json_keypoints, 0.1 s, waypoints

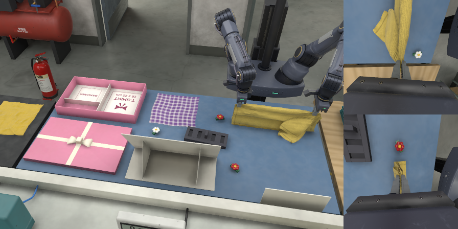R 457 -172 149, -17 0 -98, -98 0 17, 4. L 459 207 149, -17 0 -99, -99 1 17, 4. Base. Camera 1704 -332 1213, -72 -11 -69, -16 99 0
{"right": {"points": [477.7, -172.4, 266.9, 468.6, -172.5, 146.6, 445.0, -172.4, 150.8]}, "left": {"points": [479.3, 206.9, 267.3, 446.8, 206.9, 151.2, 470.4, 206.7, 147.1]}, "base": [0.0, 0.0, 0.000]}

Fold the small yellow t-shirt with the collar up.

{"right": {"points": [438.6, -173.0, 286.9, 438.3, -173.0, 166.2, 412.7, -172.9, 169.0]}, "left": {"points": [440.5, 207.1, 286.8, 414.3, 207.3, 169.0, 440.0, 207.1, 166.1]}, "base": [-0.1, 0.6, 0.001]}
